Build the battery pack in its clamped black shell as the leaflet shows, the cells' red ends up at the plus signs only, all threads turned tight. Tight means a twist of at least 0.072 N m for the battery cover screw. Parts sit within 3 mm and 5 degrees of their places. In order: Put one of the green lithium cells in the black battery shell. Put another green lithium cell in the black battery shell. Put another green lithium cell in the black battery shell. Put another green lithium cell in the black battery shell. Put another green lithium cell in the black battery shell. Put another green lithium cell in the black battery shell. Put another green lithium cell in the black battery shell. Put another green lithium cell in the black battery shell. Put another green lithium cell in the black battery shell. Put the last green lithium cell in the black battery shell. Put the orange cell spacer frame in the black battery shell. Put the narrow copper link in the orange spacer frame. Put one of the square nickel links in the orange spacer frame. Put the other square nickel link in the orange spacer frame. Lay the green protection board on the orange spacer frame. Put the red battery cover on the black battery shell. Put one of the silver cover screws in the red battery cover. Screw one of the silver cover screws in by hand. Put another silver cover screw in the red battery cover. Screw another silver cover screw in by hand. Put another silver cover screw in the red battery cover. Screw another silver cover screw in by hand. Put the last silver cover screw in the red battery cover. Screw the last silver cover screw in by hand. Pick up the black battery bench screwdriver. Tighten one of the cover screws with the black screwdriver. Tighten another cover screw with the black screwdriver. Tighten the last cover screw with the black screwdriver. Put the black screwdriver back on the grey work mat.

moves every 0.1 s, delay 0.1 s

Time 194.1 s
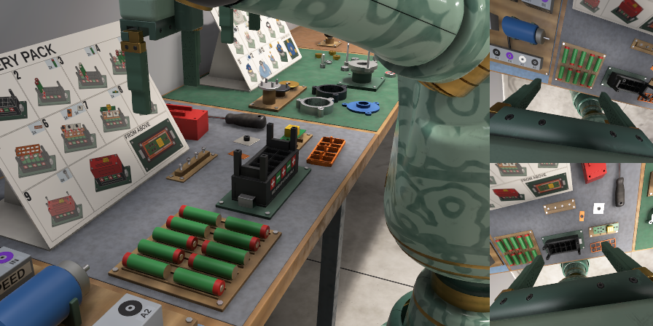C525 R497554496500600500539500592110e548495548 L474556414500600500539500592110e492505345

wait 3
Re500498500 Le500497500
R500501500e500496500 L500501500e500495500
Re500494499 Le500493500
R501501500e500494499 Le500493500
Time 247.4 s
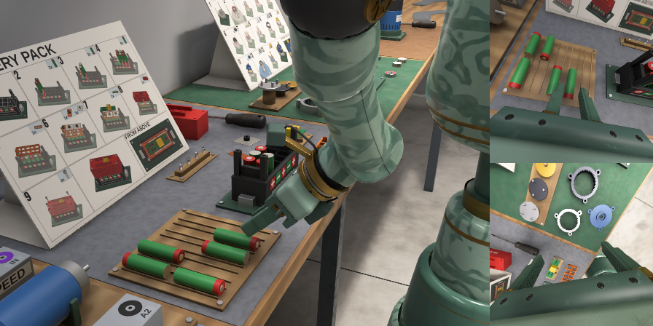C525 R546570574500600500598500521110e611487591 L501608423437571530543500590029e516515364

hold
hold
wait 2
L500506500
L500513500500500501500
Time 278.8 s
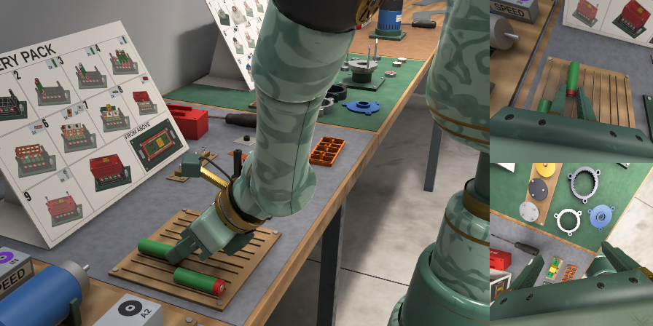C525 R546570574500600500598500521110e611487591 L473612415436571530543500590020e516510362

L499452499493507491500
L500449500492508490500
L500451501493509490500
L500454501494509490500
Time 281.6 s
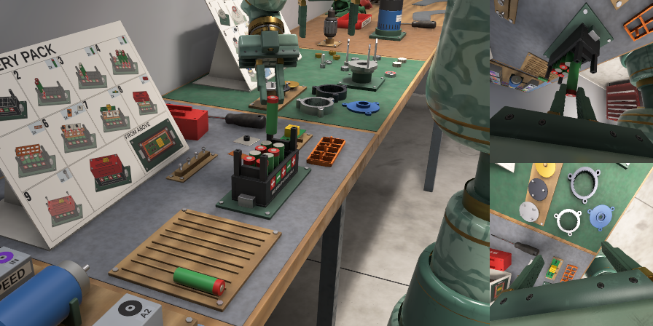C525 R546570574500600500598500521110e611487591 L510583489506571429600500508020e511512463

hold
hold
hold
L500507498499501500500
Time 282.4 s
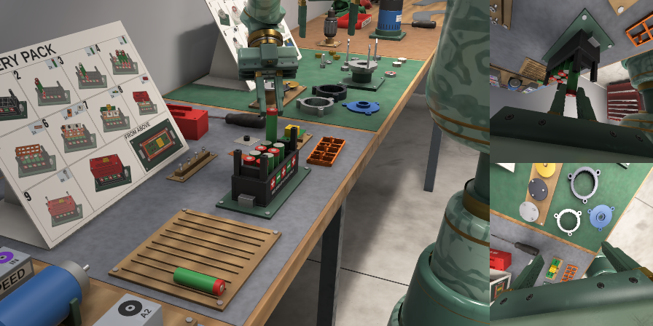C525 R546570574500600500598500521110e611487591 L510590488507569428600499508020e514517464

L501520500
L501520499
L500518499
L500512500
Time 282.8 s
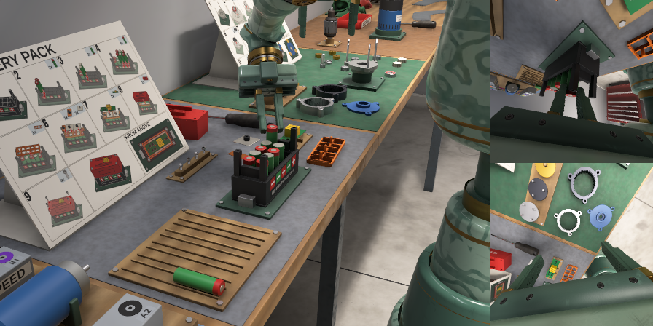C525 R546570574500600500598500521110e611487591 L510599488507570428600499508020e521525466

hold
hold
hold
L500500500500500500510
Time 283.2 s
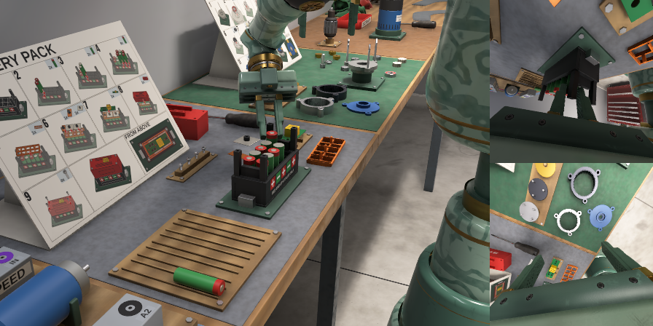C525 R546570574500600500598500521110e611487591 L510600488506570429600499508020e522526467

L500500500500500500505
hold
hold
L500498499
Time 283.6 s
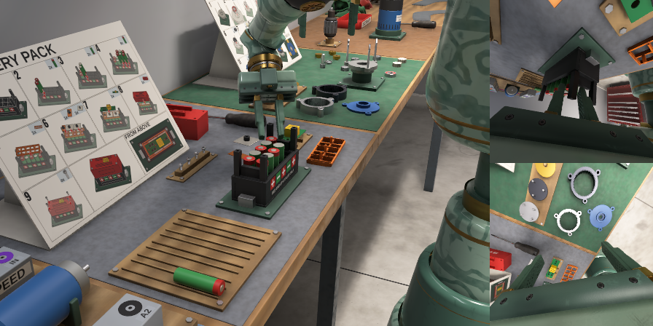C525 R546570574500600500598500521110e611487591 L510600488506570429600499508025e522526467

L500489499
L500477500501499501500
L500459501504497503500
L500446499508495506500
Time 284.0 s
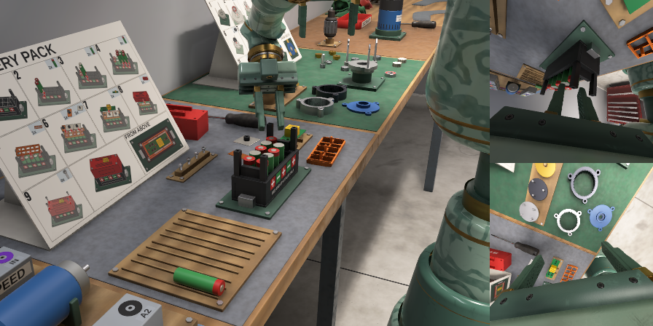C525 R546570574500600500598500521110e611487591 L510591489506572431600501509025e514518463

L499443493512493508500
L497449485515490510504
L493464470516489511500e466469440
L489480454516489511500
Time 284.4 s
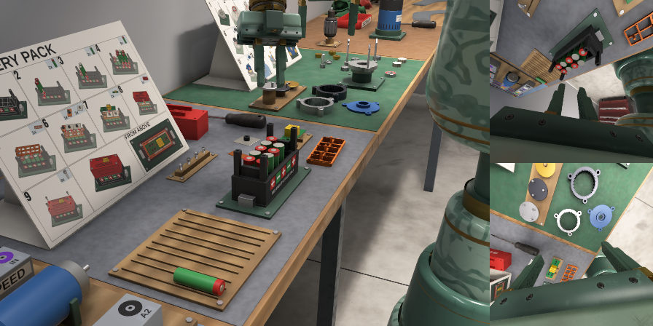C525 R546570574500600500598500521110e611487591 L509571483502585447597512522029e497500444

L486492441516489511500
L484497435517489511500
L484499433517489511500
L484500433517489512500
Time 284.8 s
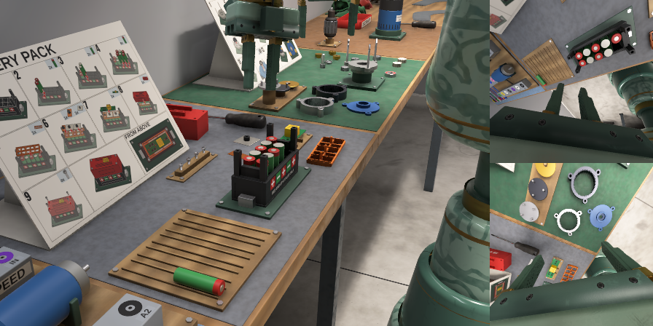C525 R546570574500600500598500521110e611487591 L503569460495594467590519538029e492497416

L484500433517489512500
L484500433517489512500
L484500432517489512500
L484501432517489512500
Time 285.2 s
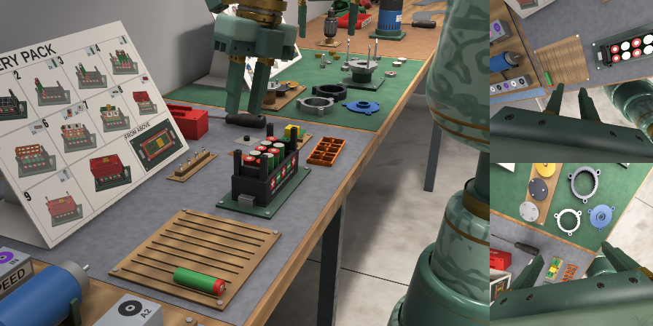C525 R546570574500600500598500521110e611487591 L497569433482598490579521557029e504498373

L484504434517489513500
L484509436518488514500
L486523447520487515500e563487470
L489536460520487515500e542502483
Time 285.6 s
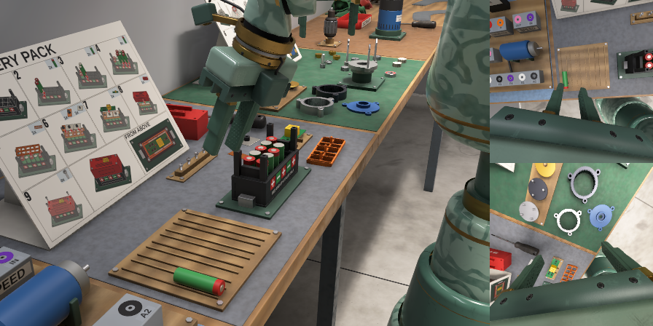C525 R546570574500600500598500521110e611487591 L489574404460591513562516577029e542488342

L495537477515491511500e521513492
L499530490510494506500
L500525498507496504500
Re500500500 L499523499506496505500e497516502
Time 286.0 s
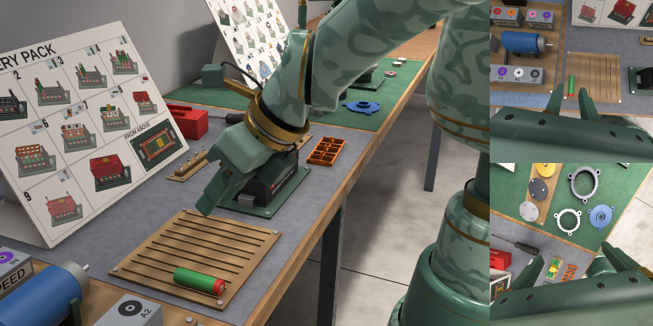C525 R546570574500600500598500521110e611487591 L488587398448582524552508585029e547494341

L499522498505496505500e491512504
L499522497505496504500e473501510
L500523499506496504500e455495518
L500525502507497505500
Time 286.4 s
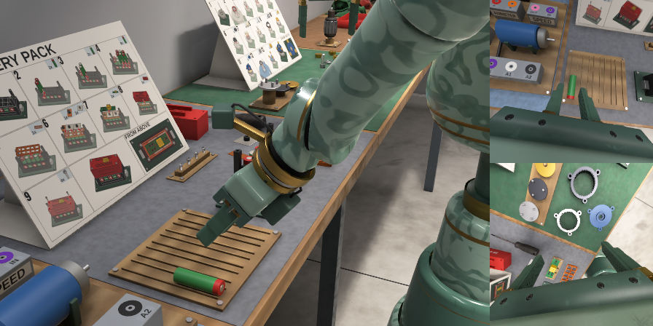C525 R546570574500600500598500521110e611487591 L488597397442577526547505588029e537495345

L500525503508497505500
L500522503507497504500
L501519502
L501513501502499501500e487511512
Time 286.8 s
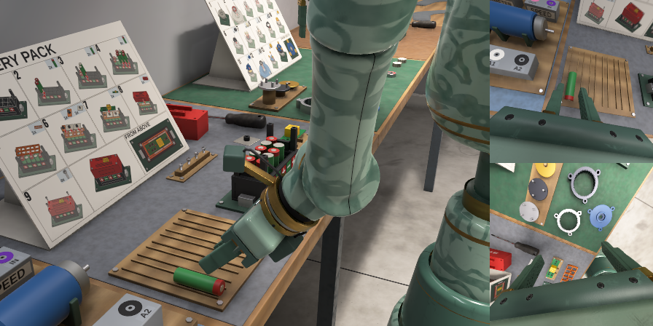C525 R546570574500600500598500521110e611487591 L488606398437571531544500590029e523499353

L500506500e496505504
Le500501500
L500499500
hold
hold
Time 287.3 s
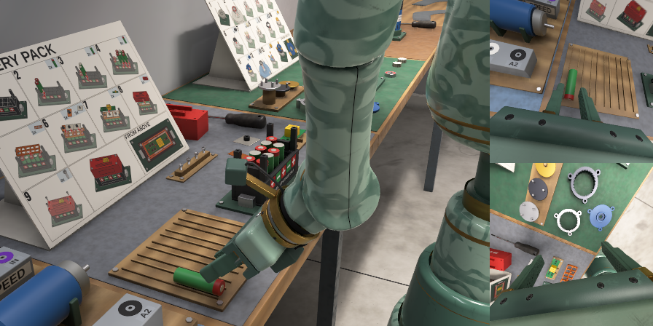C525 R546570574500600500598500521110e611487591 L488608398436571531543500590029e520502356

L501507500
L502513500e493512509
L502516500e495514508
L501514500e497513506
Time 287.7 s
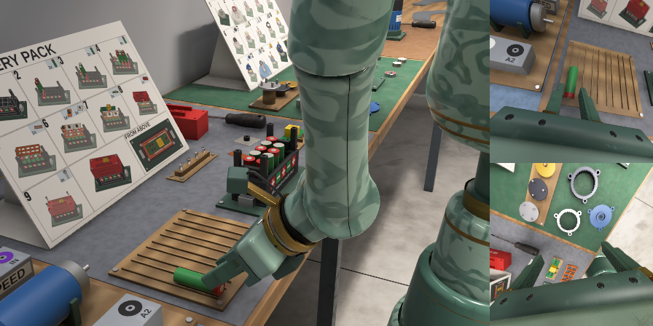C525 R546570574500600500598500521110e611487591 L489613398436571531543500590029e518505359

L501509500e499508503
L500504500e500504501
Le501502500
hold
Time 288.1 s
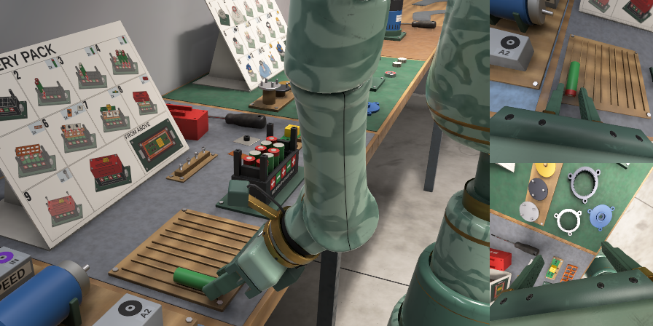C525 R546570574500600500598500521110e611487591 L489616398436571531543500590029e517508360

hold
L501499500500500500483
hold
hold
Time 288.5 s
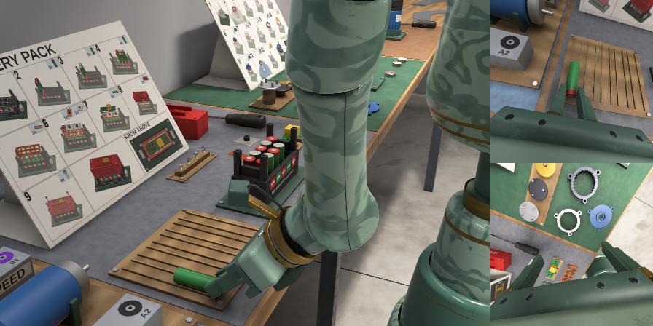C525 R546570574500600500598500521110e611487591 L489615398436571531543500590020e518508360

L500500500
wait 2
L500489501499500500500
L498478503498501500500
L491469513493506500500
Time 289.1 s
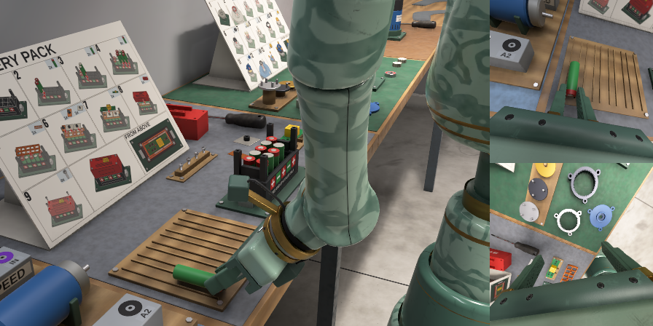C525 R546570574500600500598500521110e611487591 L488611398437571530544501590020e520504357

L484465524487511499500
L479463533483514499500
L477462538482516499500
L475460540480518499500
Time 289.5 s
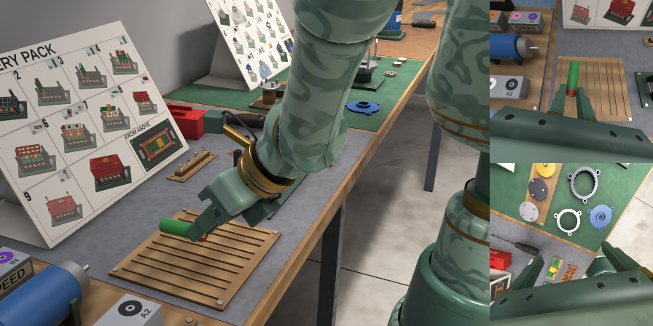C525 R546570574500600500598500521110e611487591 L480596411443578525559519578020e523497353

L475458542478519498500
L478460547476521497500e475503522
L483463553475522497500e465506534
L492470559474522497500e457508549
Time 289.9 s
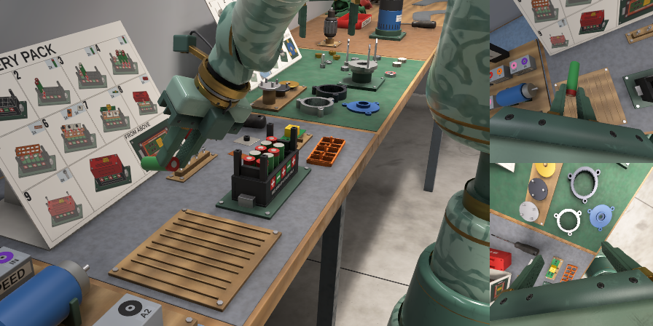C525 R546570574500600500598500521110e611487591 L471581427450585515577536552020e517497358

L502479564474522498500e453505565
L513489567475522498500e455502580
L518495567476521498500
L521499567476521498500
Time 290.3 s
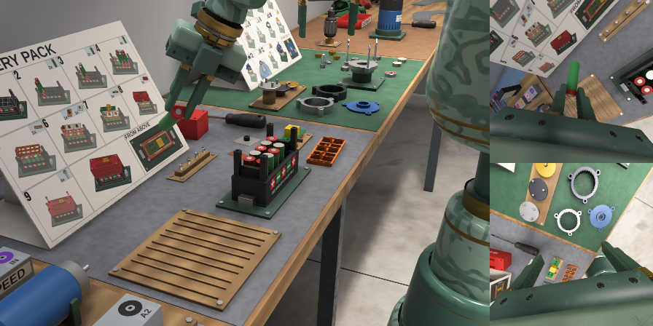C525 R546570574500600500598500521110e611488591 L474574458456589496589545505020e495499393

L523500567476521498500
L525500566477521499500
L527500564477521498500
L533502552476522498500
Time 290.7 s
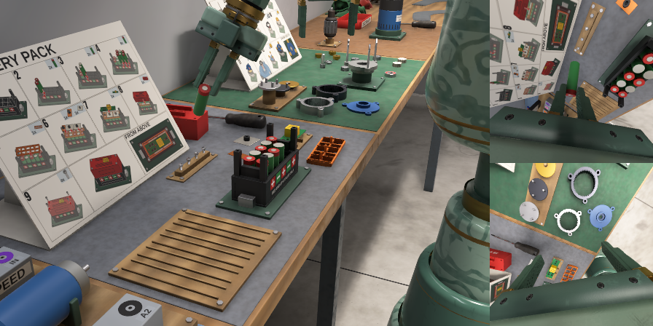C525 R546570574500600500598500521110e611487591 L483574485454586478586536463020e494500432

L542505533475522498500
L550508510476522499500
L556511490477521498500
L553511480480518498500
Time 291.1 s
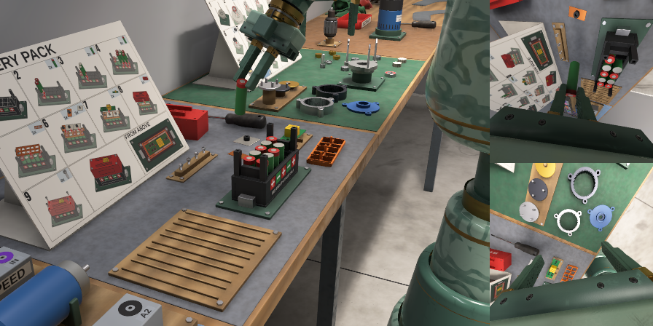C525 R546570574500600500598500521110e611487591 L503578492447577465568515429020e503501455

L543510480483514499500
L529510486489509499500
L516512492494504499500
L507510496498501499500
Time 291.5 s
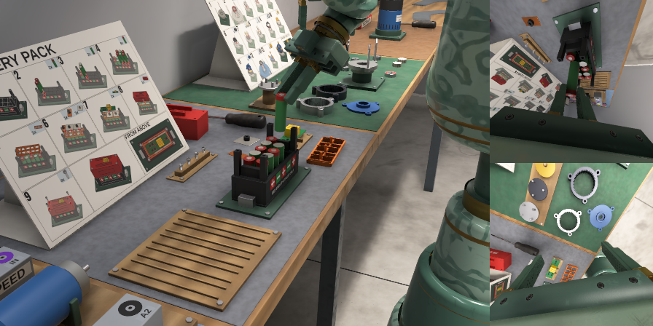C525 R546570574500600500598500521110e611487591 L516582486442571460557500418020e508503463

L502505498
hold
L500500500
hold
hold
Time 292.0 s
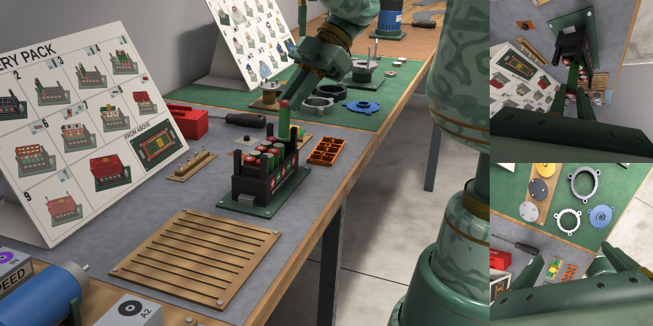C525 R546570574500600500598500521110e611487591 L516584486442571460557499418020e509504463

hold
L500507499499500501500
L500514499e504516500
L500518500499500501500
L500518500
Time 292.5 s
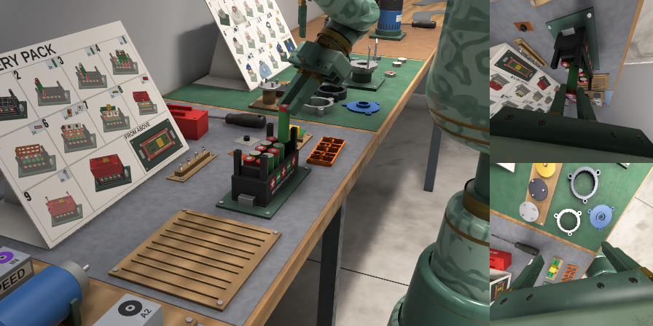C525 R546570574500600500598500521110e611487591 L516588486442570459557499418020e510509463

L500519500
L501520499
L501520500
L500518500
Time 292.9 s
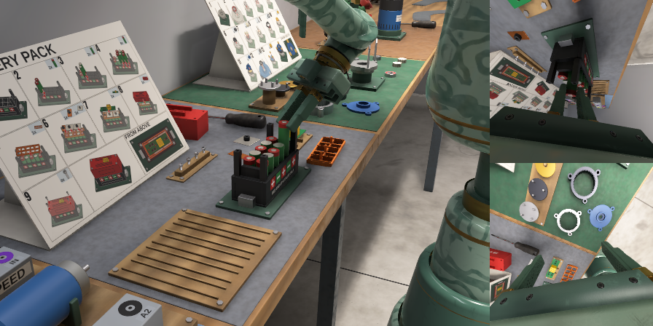C525 R546570574500600500598500521110e611487591 L516596485441570458557499418020e513516463

L500511500
L501504499
L501500500
hold
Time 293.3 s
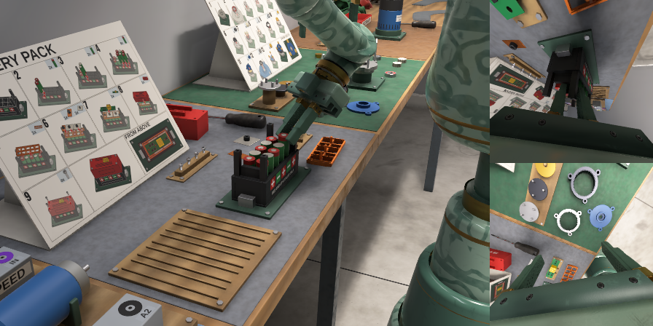C525 R546570574500600500598500521110e611487591 L516600486441570459557499418020e513519462

hold
L500500499500500500510
L500500499500500500505
hold
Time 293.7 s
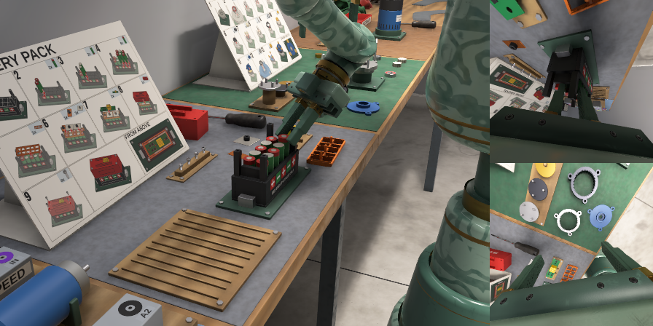C525 R546570574500600500598500521110e611487591 L516600486441570459557499418030e513519462

L501499500
L501493500
L500481500
L500470501503497498500
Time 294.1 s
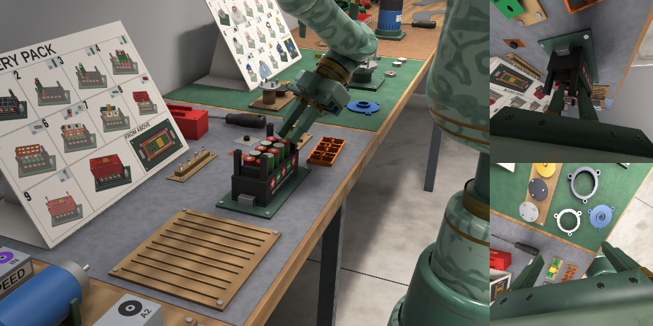C525 R546570574500600500598500521110e611487591 L516597486441570459557499418025e512516463

L503463502507493494500
L510467510511490491500e484476488
L521480524513488489500
L532496537516486487540
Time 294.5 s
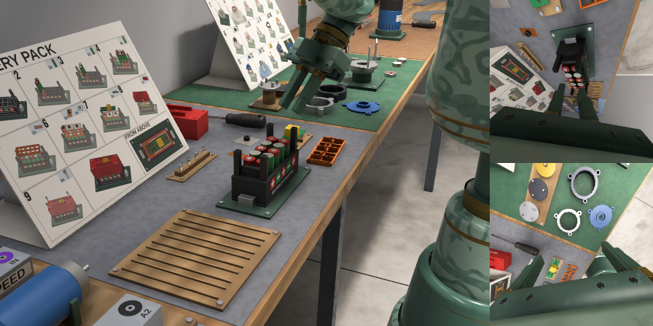C525 R546570574500600500598500521110e611487591 L521585491455581463567503426025e507506460

L540506546519483485540
L540521546522481483530
L533539539523480482500
L524550528521482483500
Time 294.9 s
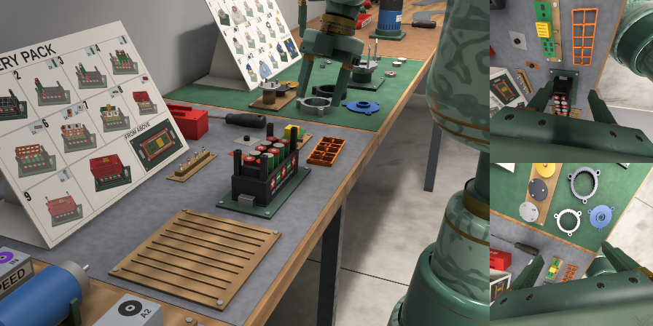C525 R546570574500600500598500521110e611487591 L535590507480595478583505444067e510512461

L516551519519485486500
L511543512514489490500
L506531506508494495500
L502518502
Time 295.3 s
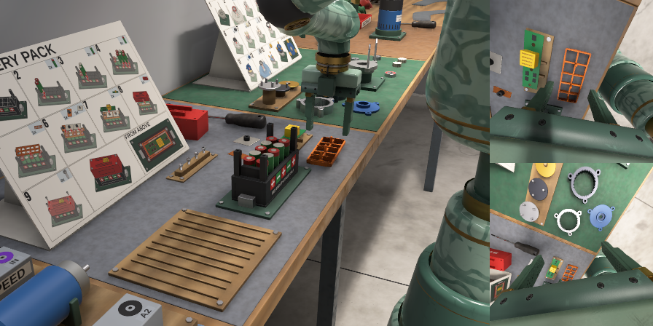C525 R546570574500600500598500521110e611487591 L541610515500600499593499463067e514532453

L500508500
hold
hold
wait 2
L500507500
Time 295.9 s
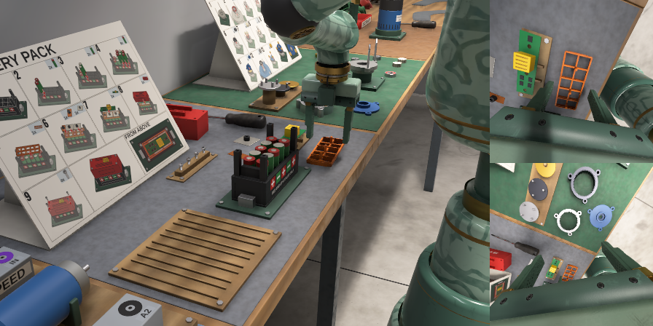C525 R546570574500600500598500521110e611487591 L541612515500600500593500463067e515533452

L500515499
L500518499
L501515500
L500509500
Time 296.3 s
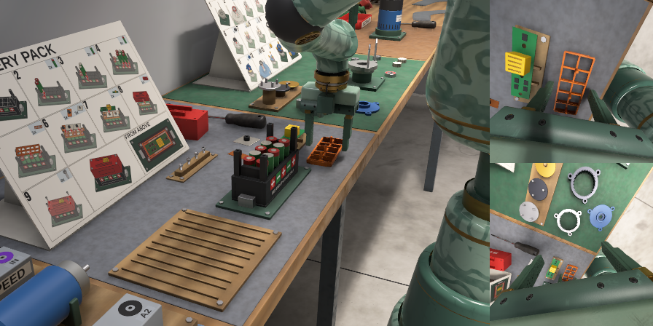C525 R546570574500600500598500521110e611487591 L541617515500600499593500463067e517536452

hold
hold
L500500500501500500483
hold
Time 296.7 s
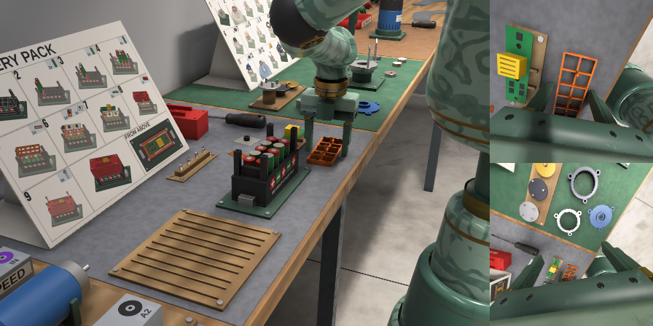C525 R546570574500600500598500521110e611487591 L541620515500600500593500463067e518537452

hold
hold
L501500499500500500496
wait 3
L500490500
L500478500
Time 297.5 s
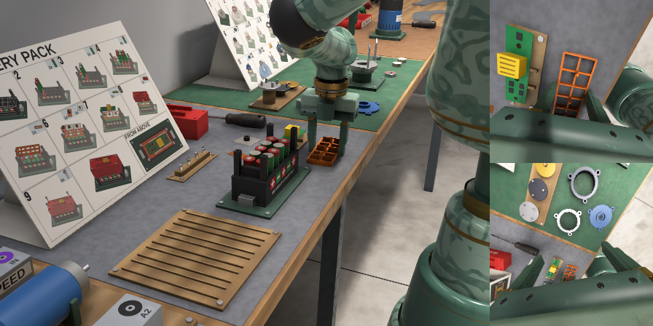C525 R546570574500600500598500521110e611487591 L541620515500600500593500463053e518536452

L500460500
L500446499499501500500
L497440496
L492443491499502499500
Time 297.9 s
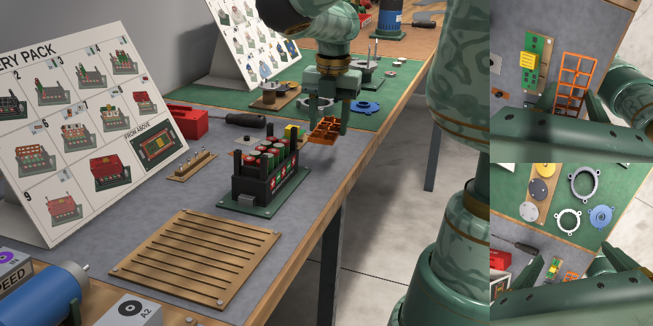C525 R546570574500600500598500521110e611487591 L541605515500600501593500462053e512530452

L483455480
L474469468500501500500
L465484458500501500500
L460494452499502500500
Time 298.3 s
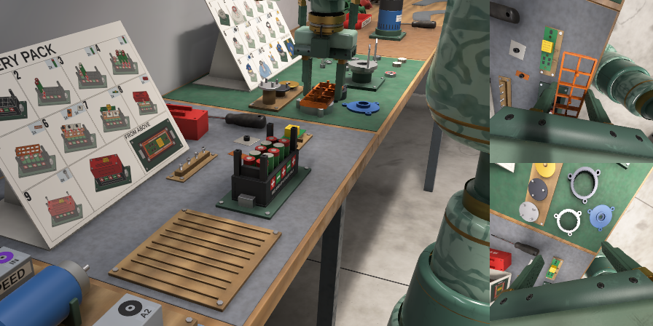C525 R546570574500600500598500521110e611487591 L533585505500600501592500460053e499516438

L457499450
L458500451499501500500
L463501456
L470502463500501500500
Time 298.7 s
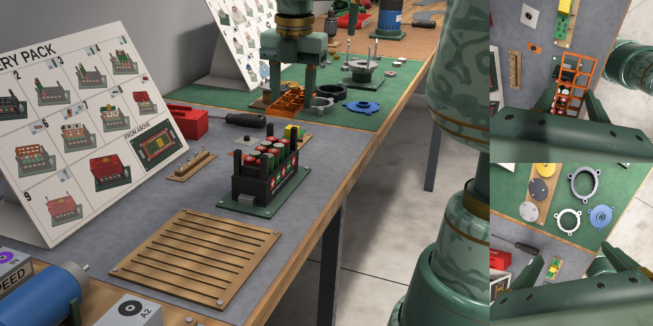C525 R546570574500600500598500521110e611487591 L516584485501600500591499458053e495513415

L480510475
L489518486
L496520495
L499516499
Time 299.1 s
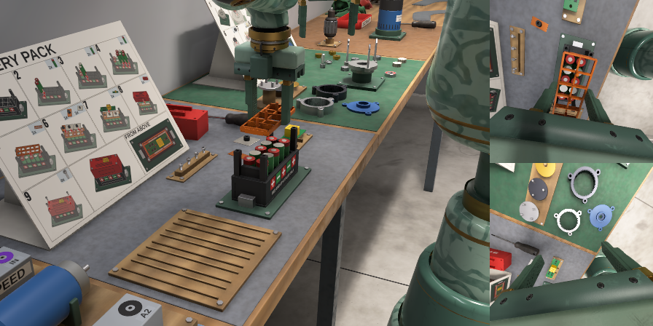C525 R546570574500600500598500521110e611487591 L508589476501600500590499457053e496516407

L500509500
hold
hold
L501500500
